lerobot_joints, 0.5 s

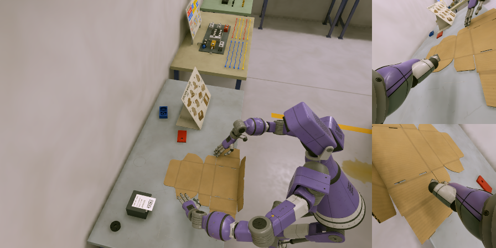R joints 75 35 -46 93 54 -86 0, 529 -157 803, -26 -22 -94, 73 60 -34, 42, tips 56 91 68, 27 143 97, 3 154 101, -18 145 97. L joints -62 115 65 70 145 -36 -69, 581 379 833, 9 -9 -99, -75 65 -13, 43, tips 55 -91 68, 26 -143 97, 4 -155 100, -18 -145 97. Torso joints 387. Base. Camera 327 1020 2202, 30 -64 -71, -90 -44 2
{"right_j1.pos": 74.8, "right_j2.pos": 34.6, "right_j3.pos": -46.4, "right_j4.pos": 92.8, "right_j5.pos": 53.8, "right_j6.pos": -85.8, "right_j7.pos": 0.1, "right_grip.pos": 44, "right_thumb_x.pos": 55.6, "right_thumb_y.pos": 91.3, "right_thumb_z.pos": 67.9, "right_index_x.pos": 26.9, "right_index_y.pos": 143.3, "right_index_z.pos": 96.7, "right_middle_x.pos": 2.6, "right_middle_y.pos": 154.2, "right_middle_z.pos": 100.5, "right_ring_x.pos": -17.8, "right_ring_y.pos": 145.0, "right_ring_z.pos": 97.3, "left_j1.pos": -62.1, "left_j2.pos": 115.5, "left_j3.pos": 64.8, "left_j4.pos": 69.9, "left_j5.pos": 145.2, "left_j6.pos": -36.5, "left_j7.pos": -68.7, "left_grip.pos": 45, "left_thumb_x.pos": 54.7, "left_thumb_y.pos": -91.1, "left_thumb_z.pos": 67.8, "left_index_x.pos": 26.4, "left_index_y.pos": -143.4, "left_index_z.pos": 97.4, "left_middle_x.pos": 3.9, "left_middle_y.pos": -155.1, "left_middle_z.pos": 100.4, "left_ring_x.pos": -17.7, "left_ring_y.pos": -144.9, "left_ring_z.pos": 97.2, "t1.pos": 386.8, "forward.pos": 0.0, "left.pos": 0.0, "turn_left.pos": 0.0}

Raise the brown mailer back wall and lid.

{"right_j1.pos": 72.0, "right_j2.pos": 38.4, "right_j3.pos": -45.2, "right_j4.pos": 100.6, "right_j5.pos": 54.8, "right_j6.pos": -87.6, "right_j7.pos": 3.0, "right_grip.pos": 41, "right_thumb_x.pos": 54.6, "right_thumb_y.pos": 91.3, "right_thumb_z.pos": 67.9, "right_index_x.pos": 27.0, "right_index_y.pos": 143.9, "right_index_z.pos": 96.2, "right_middle_x.pos": 14.0, "right_middle_y.pos": 146.1, "right_middle_z.pos": 110.1, "right_ring_x.pos": -17.1, "right_ring_y.pos": 145.5, "right_ring_z.pos": 97.0, "left_j1.pos": -62.1, "left_j2.pos": 115.5, "left_j3.pos": 64.9, "left_j4.pos": 69.8, "left_j5.pos": 145.3, "left_j6.pos": -36.5, "left_j7.pos": -68.7, "left_grip.pos": 46, "left_thumb_x.pos": 54.6, "left_thumb_y.pos": -91.2, "left_thumb_z.pos": 67.7, "left_index_x.pos": 27.3, "left_index_y.pos": -146.5, "left_index_z.pos": 93.4, "left_middle_x.pos": 4.0, "left_middle_y.pos": -154.8, "left_middle_z.pos": 101.0, "left_ring_x.pos": -17.7, "left_ring_y.pos": -144.2, "left_ring_z.pos": 97.6, "t1.pos": 386.7, "forward.pos": -0.1, "left.pos": 0.0, "turn_left.pos": 0.0}
